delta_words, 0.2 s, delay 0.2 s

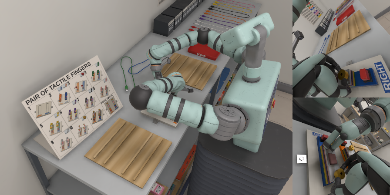R 83 942 1072, 0 100 0, 16 0 -99, 11, tips 14 21 90, 15 53 91, 5 37 62. L 153 942 1033, 0 100 0, 2 0 -100, 9, tips 14 -24 90, 15 -55 91, 6 -37 61. Base. Camera 1847, 1 68 74, 100 -1 0

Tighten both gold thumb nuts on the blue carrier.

R left 1 cw 7 close 11t502514495i502489494m500500496 L right 1 down 1 away 1 cw 4 close 9t502484492i503516491m500500496 B500500500
